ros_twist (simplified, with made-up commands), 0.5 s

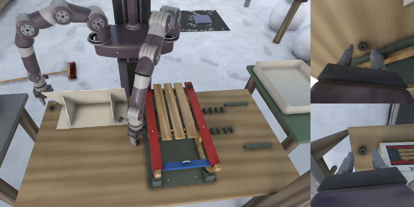R 170 -552 55, -1 0 -100, -14 99 0, 52. L 486 -26 48, 1 0 -100, -80 61 -1, 52. Base. Camera 1081 -28 994, -66 10 -74, 12 99 3

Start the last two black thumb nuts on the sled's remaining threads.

right_twist: {linear: {x: 0.000, y: 0.000, z: -0.012}, angular: {x: 0.00, y: 0.00, z: 0.00}}
right_gripper: {position: 0.052}
left_twist: {linear: {x: -0.001, y: -0.001, z: -0.004}, angular: {x: 0.00, y: 0.00, z: 0.00}}
left_gripper: {position: 0.052}
cmd_vel: {linear: {x: 0.000, y: 0.000}, angular: {z: 0.000}}
